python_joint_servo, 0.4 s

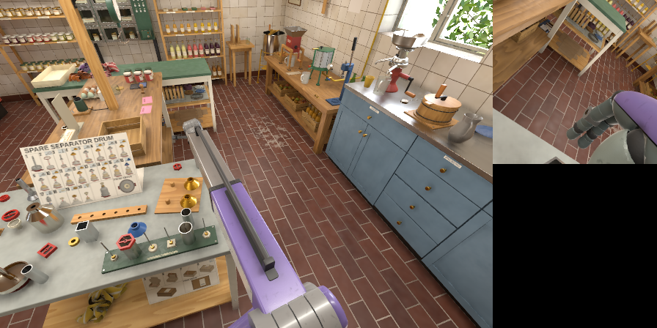R joints 11 88 297 -10 -53 17, 921 -177 124, 0 0 -100, 91 -41 0, 50, tips 15 15 122, 24 80 123, 6 80 123, -9 31 78, -18 32 70. Torso joints 686. Base. Camera 26 123 833, 61 -43 -67, -57 -82 0
arm.servo_j([0.188, 1.544, 0.297, -0.178, -0.921, 0.300])
arm.gripper.move(0.050)
arm.move_thumb(0.015, 0.015, 0.122)
arm.move_index(0.024, 0.080, 0.123)
arm.move_middle(0.006, 0.080, 0.123)
arm.move_ring(-0.009, 0.031, 0.078)
arm.move_little(-0.018, 0.032, 0.070)
torso.move(0.686)
base.move(0.000, 0.000, 0.000)

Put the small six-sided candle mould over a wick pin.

arm.servo_j([0.191, 1.487, 0.295, -0.192, -0.867, 0.321])
arm.move_index(0.024, 0.079, 0.123)
arm.move_little(-0.018, 0.032, 0.071)
